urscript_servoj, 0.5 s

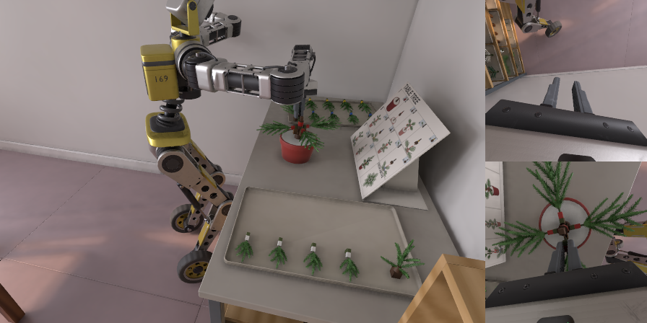R joints 95 56 -90 115 90 -102 -25, 394 -258 945, -2 -17 -99, -99 11 0, 8. L joints 97 22 71 118 -114 -99 -102, 76 512 1014, -14 -12 -98, -67 74 0, 25. Torso joints 365. Base. Camera -100 -1097 1376, 26 79 -56, 95 -31 1
servoj([1.6619, 0.9812, -1.5699, 2.0069, 1.5722, -1.7733, -0.4376]) # right
rq_move(236) # right
servoj([1.7009, 0.3786, 1.2350, 2.0650, -1.9966, -1.7229, -1.7872]) # left
rq_move(197) # left
set_torso([0.365])
set_base([0.000, 0.000, 0.0000])

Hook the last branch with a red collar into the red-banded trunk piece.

servoj([1.6471, 0.9966, -1.5715, 2.0055, 1.5657, -1.7568, -0.4534]) # right
rq_move(255) # right
set_base([0.000, 0.000, -0.0002])
